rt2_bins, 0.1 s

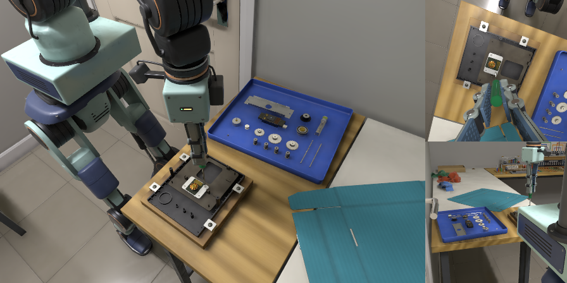R 472 -75 164, 0 0 -100, -50 86 0, 16. Base. Camera 701 -335 585, -39 52 -75, 84 54 -6

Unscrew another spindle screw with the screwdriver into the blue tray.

0 128 129 128 128 128 126 255 128 128 128
